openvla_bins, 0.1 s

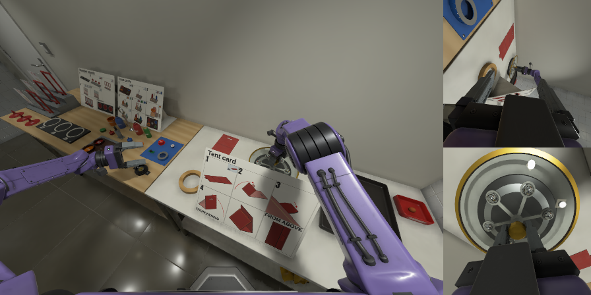R 277 75 775, 0 69 72, -82 41 -40, 37. L -357 27 657, 88 -13 46, 22 -75 -62, 94. Base. Head 0 46. Camera 672, 0 -70 -72

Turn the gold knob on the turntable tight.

128 128 128 127 109 108 127 128 128 128 128 128 128 255 128 128 128 128 128
